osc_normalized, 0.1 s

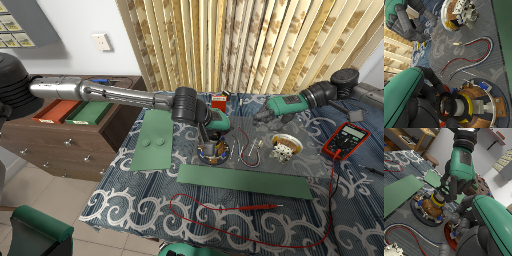R 543 -75 106, -9 33 -94, -26 90 34, 22, tips 17 21 106, 17 73 108, 6 44 74, -10 40 66, -22 39 59. L 485 75 85, 18 19 -97, -63 78 3, 25, tips 16 -19 107, 16 -74 107, 6 -45 64, -10 -42 58, -22 -41 53. Base. Head 18 36. Camera 171 27 474, 63 25 -73, 30 -95 -6

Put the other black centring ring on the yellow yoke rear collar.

[0.000, 0.000, 0.000, 0.000, 0.000, 0.000, 0.54, 0.000, 0.000, 0.000, 0.000, 0.000, 0.000, 0.000, 0.000, 0.000, 0.000, 0.000, 0.000, 0.000, 0.000, 0.000, 0.003, 0.002, -0.019, 0.000, 0.000, 0.000, 0.80, 0.000, 0.000, 0.000, 0.000, 0.000, 0.000, 0.000, 0.000, 0.000, 0.000, 0.000, 0.000, 0.000, 0.000, 0.000, 0.000, 0.000, 0.000, 0.000, 0.000]
